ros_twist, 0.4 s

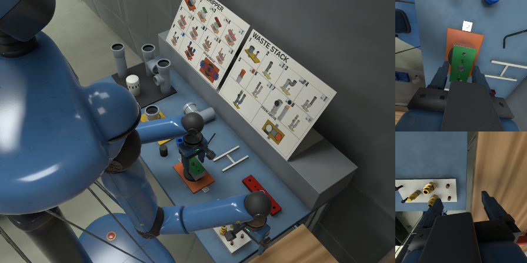R 328 -454 93, 0 0 -100, 0 -100 0, 94. L 408 -108 83, 0 0 -100, 99 -17 0, 57. Base. Camera -120 -689 1204, 44 47 -77, 72 -69 0

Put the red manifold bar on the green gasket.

right_twist: {linear: {x: 0.000, y: 0.000, z: 0.000}, angular: {x: 0.00, y: 0.00, z: 0.00}}
right_gripper: {position: 0.094}
left_twist: {linear: {x: 0.000, y: 0.000, z: 0.043}, angular: {x: 0.00, y: 0.00, z: 0.00}}
left_gripper: {position: 0.057}
cmd_vel: {linear: {x: 0.000, y: 0.000}, angular: {z: 0.000}}
